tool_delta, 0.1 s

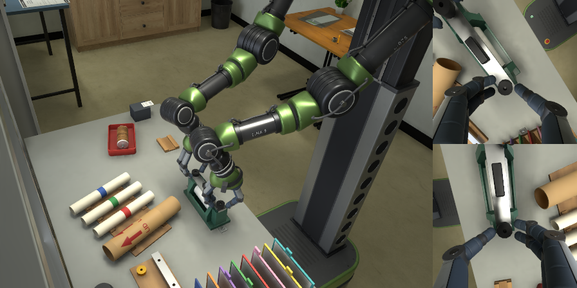R -14 825 870, -2 99 -13, -86 -8 -50, 30, tips 0 -24 145, 12 23 146, -12 23 147. L 66 823 738, -6 99 12, 98 8 -17, 31, tips 0 25 146, 12 -23 147, -12 -24 147. Base. Camera 921, 4 63 77, 100 -7 0

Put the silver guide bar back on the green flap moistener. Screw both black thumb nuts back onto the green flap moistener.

R501500499509506422501t500499500i500501500m500499500 L500501500507494423500t500500500i500500500m500500500 B500500500
